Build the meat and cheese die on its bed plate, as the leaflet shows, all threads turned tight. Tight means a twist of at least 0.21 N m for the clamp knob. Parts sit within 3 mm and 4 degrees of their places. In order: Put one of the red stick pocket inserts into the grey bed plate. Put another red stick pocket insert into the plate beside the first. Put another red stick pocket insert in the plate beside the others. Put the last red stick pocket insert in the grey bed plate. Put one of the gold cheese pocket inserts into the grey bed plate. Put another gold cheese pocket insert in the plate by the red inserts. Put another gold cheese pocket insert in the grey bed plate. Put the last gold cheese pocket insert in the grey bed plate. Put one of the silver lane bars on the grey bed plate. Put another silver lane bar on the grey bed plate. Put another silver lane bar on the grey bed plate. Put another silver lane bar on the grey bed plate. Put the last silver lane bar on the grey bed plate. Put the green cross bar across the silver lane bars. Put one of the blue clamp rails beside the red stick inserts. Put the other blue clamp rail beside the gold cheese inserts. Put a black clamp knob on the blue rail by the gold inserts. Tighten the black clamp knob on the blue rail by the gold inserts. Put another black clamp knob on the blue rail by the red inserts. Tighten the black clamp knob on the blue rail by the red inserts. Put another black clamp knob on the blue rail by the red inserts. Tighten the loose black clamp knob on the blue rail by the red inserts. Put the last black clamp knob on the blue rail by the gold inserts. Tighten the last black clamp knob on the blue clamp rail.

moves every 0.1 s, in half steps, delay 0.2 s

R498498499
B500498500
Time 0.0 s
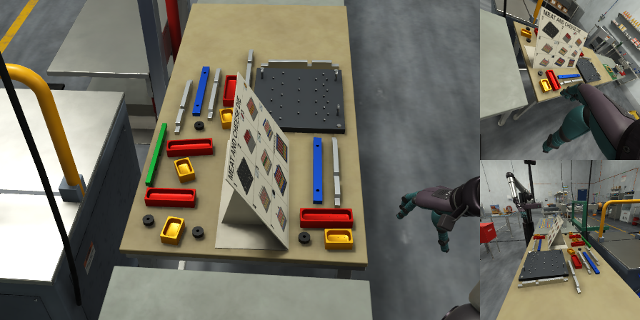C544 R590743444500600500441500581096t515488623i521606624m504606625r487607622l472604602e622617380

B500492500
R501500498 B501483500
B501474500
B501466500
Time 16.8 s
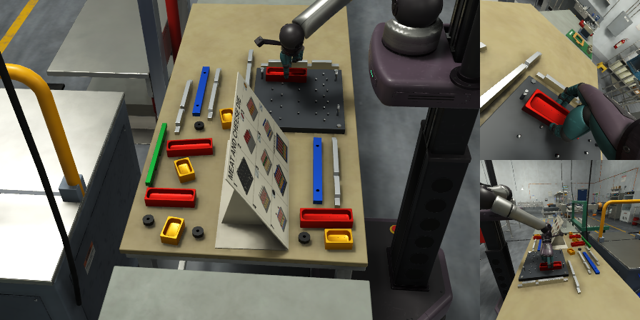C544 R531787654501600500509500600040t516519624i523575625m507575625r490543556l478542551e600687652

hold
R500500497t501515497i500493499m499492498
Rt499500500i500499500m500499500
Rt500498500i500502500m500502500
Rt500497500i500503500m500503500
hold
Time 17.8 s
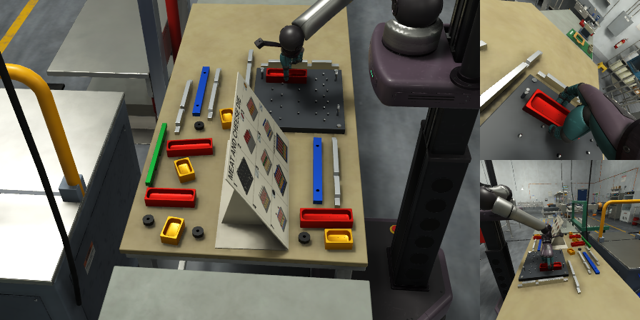C544 R531788654501600500509500600047t515516624i524578625m506578626r490543556l478542551e600688652

R505436464500480500500r500499506l500499504
R505446443500466500500l500500502
R507468429500458500500r500500504l500500502e514466502
R508486419500454500500e507480504
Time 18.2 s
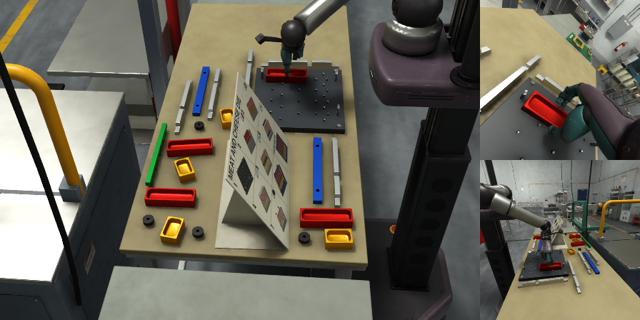C544 R532781652501600501505499600051t515514624i524580625m506580626r490541560l478539555e602683652

R507496416500452500500r500500502l500500502e503486503
R507498416500450500500r500500502e500490500
R506500417500450500500l501500502
R506500417500452500500r500499501
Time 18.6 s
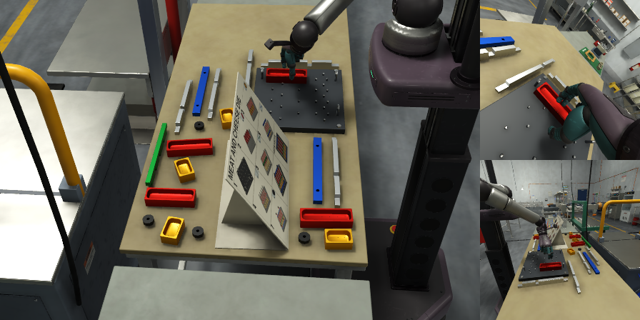C544 R532777639500600501479499598053t515513624i524581625m506581626r490541564l478539557e603678652

R508500419500452500500e492492501
R509500417498452499500l500500501e490496499
R508500419498452499500
R506500417500452500500
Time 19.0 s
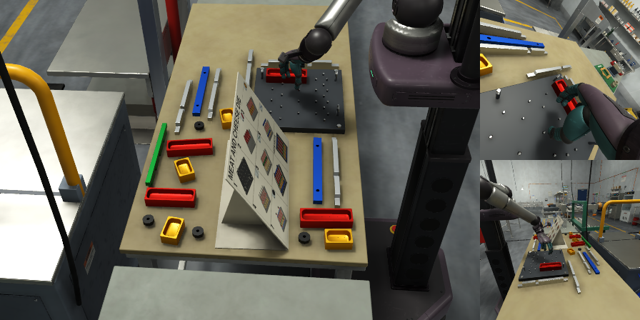C544 R533777625500600502452499587053t515513624i524581625m506581626r490540566l479539559e602676652

R506500417500452500500e476496500
R507500416500452500500e477500501
R508500419500452500500e476500500
R509500417500452500500e469500499
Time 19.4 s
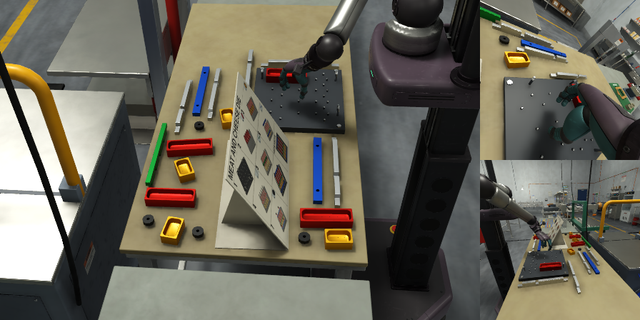C544 R534777612500600502429499570053t515513624i524581625m506581626r490540566l479539559e598676652

R506500417498452499500e467502498
R506500417498452499500
R506500417498452499500
R509502417500450500500e424484486
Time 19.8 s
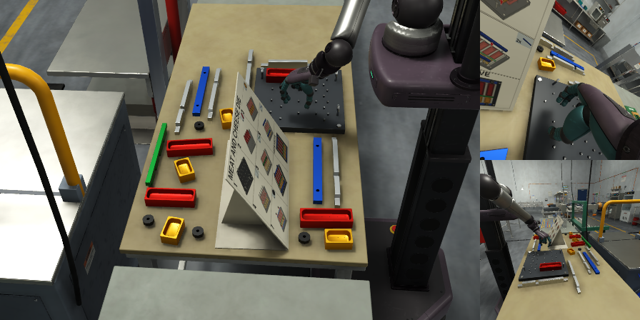C544 R536777598500600502412499547053t515513624i524581625m506581626r490540566l479539559e593676652

R508500419500450500500e417482480
R508500419500452500500
R508500419498452499500
R508498419499452502500
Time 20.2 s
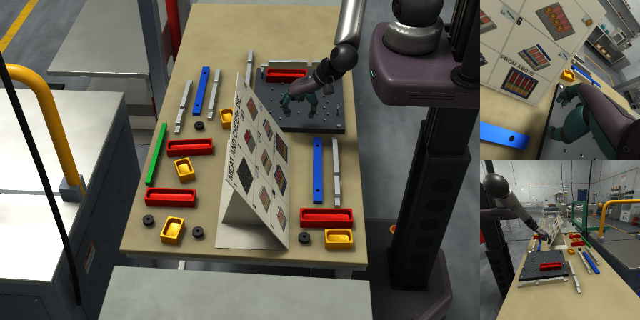C544 R537777584500600502402500520053t515513624i524581625m506581626r490540566l479539559e582675650

R508498419500452500500e436504476
R508500419500452500500e439508476
R508500419498452499500e434500472
R508500419498452499500e428498463
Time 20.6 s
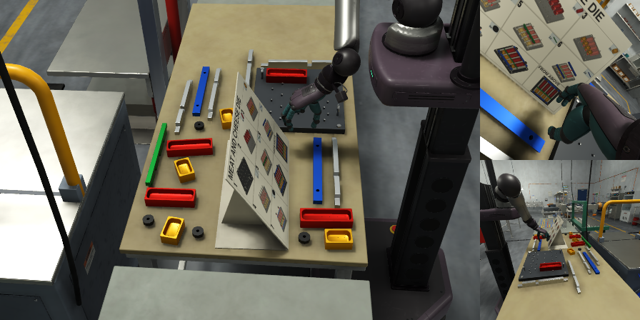C544 R538777570500600502400500491053t515513624i524581625m506581626r490540566l479539559e571675646

R509500417500452500500e422498458
R509500417500452500500e422498453
R508500419500450500500e426494451
R508498419498450499500
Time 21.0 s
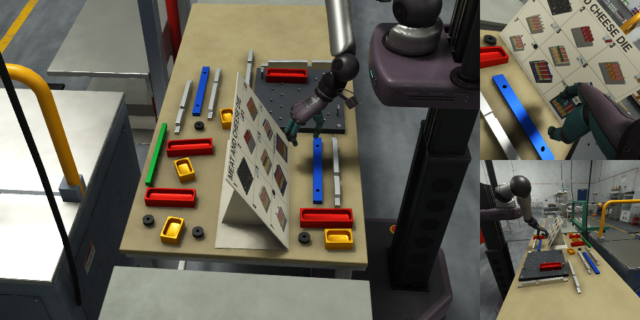C544 R539777556500600501407500464053t515513624i524581625m506581626r490540566l479539559e558675640

R508500419498452499500
R508498419500452500500
R508500419499452502500
R508500419499452502500e433482425
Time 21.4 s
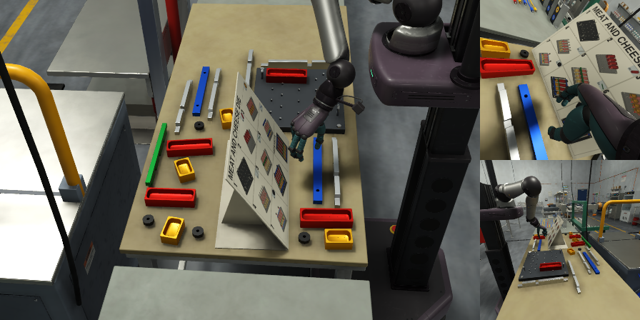C544 R540778542500600501421501438053t515513624i524581625m506581626r490540566l479539559e545673631

R509500420498452499500e440482420
R508498419500452500500e441476416
R508498419498452499500
R508500419500452500500
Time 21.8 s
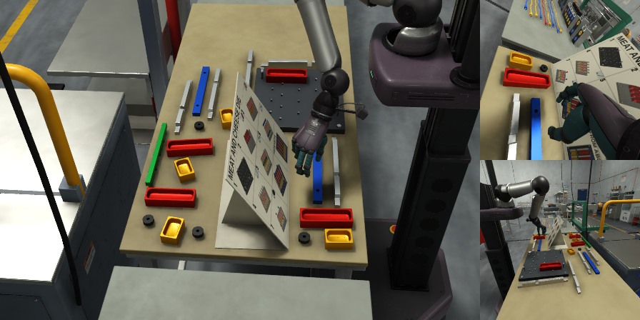C544 R541778528499600501442500418053t515513624i524581625m506581626r490540566l479539559e533671617

R508498419500452500500
R510498419500452500500
R513498418498452499500
R525510423498458499500
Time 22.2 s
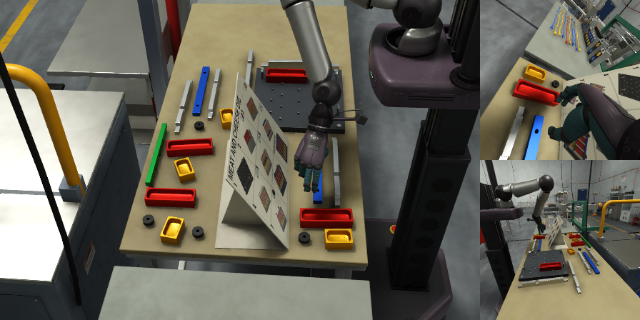C544 R542778514499600501468501405053t515513624i524581625m506581626r490540566l479539559e524666601

R540530434498470499500
R541546453500482500500e479558445
R531552477e487568472
R515542492
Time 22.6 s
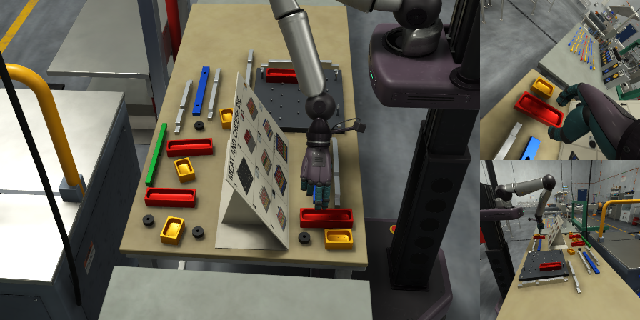C544 R545780501500600501492501400053t515513624i524581625m506581626r490540566l479539559e518663583

hold
R504510501
hold
hold
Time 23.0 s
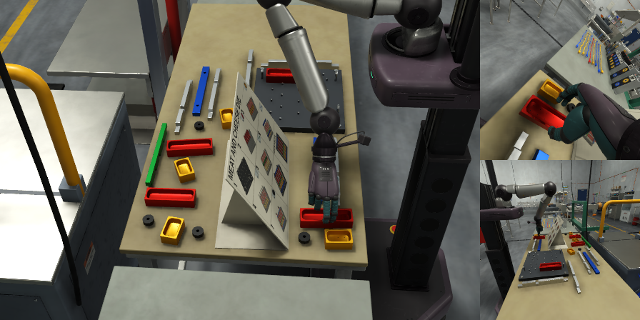C544 R549787498500600501496501400053t515513624i524581625m506581626r490540566l479539559e516672579

hold
hold
R502498501
R502498504
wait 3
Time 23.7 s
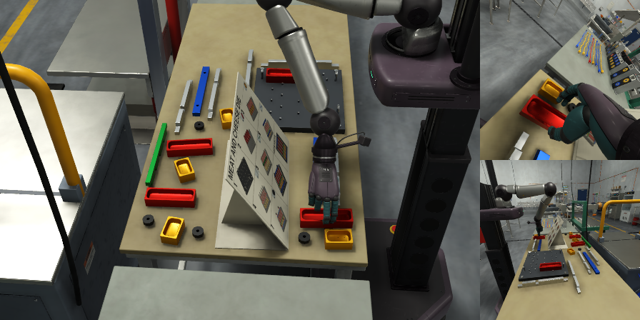C544 R549787498500600501496501400053t515513624i524581625m506581626r490540566l479539559e516673579

hold
R500512503498500499500
R502524504
R500530506
R502528504
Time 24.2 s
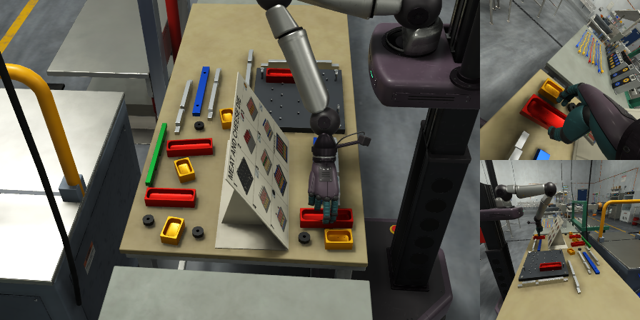C544 R549788498500600501496501400053t515513624i524581625m506581626r490540566l479539559e517673580

hold
R502510501499500502500
hold
R503500503t500505500i500495500m500495500
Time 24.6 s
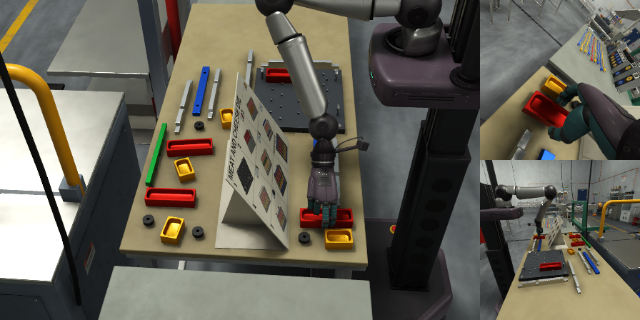C544 R548793498500600500496500400053t515513624i524581625m506581626r490540566l479539559e517679581

Rm500495500
Rt500505500i500495500m500495500
Rt500504500i500495500m500495500
Rt500499500i500495500m500499500
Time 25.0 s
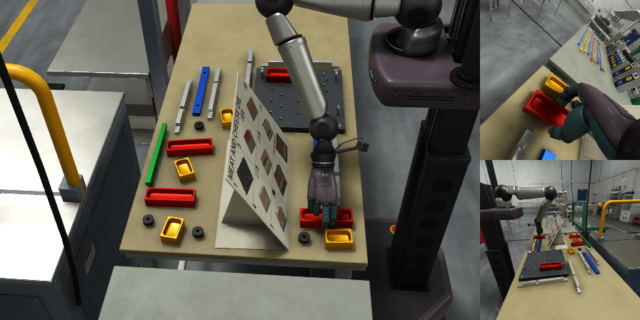C544 R548793498500600500496500400046t515516624i524577625m506577626r490540566l479539559e517680582

Rt500505500i500498500m500497499
Rt501517497i499494499m500492498r500500498l500500498
Rt502528493i499489498m500488496r500500497l501500497
R502494501t502529492i499487497m499487496r500500497
R502476501t502530492i499485497m499485495r500500497l501501497
